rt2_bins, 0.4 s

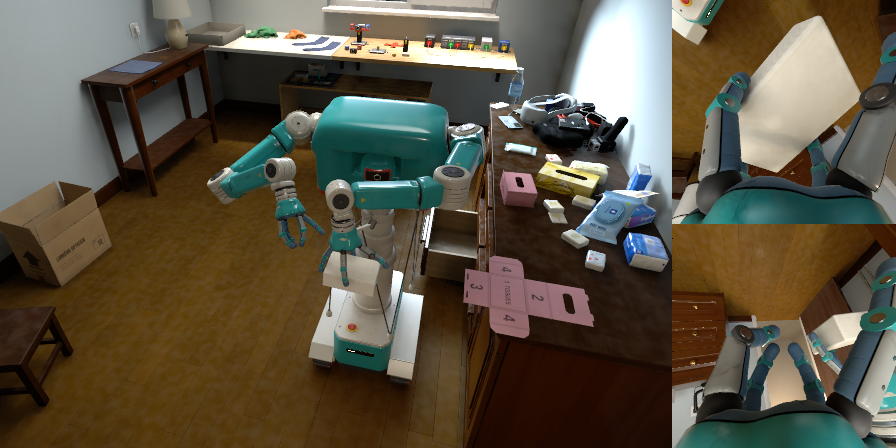R 462 -158 150, 49 36 -79, 35 75 56, 17, tips 0 -15 123, 96 0 108, 0 16 123, -17 0 123. L 522 8 137, 13 17 -98, -4 99 17, 126, tips 0 98 105, 55 0 129, 0 -79 120, -49 0 129. Base. Camera 1400 195 924, -79 -20 -58, -25 97 0

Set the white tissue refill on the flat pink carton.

0 128 128 128 128 128 128 221 128 128 128 128 128 128 128 128 128 128 128 128 128 128 128 128 128 128 0 128 128 128 128 128 128 128 128 128 128 128 128 226 127 88
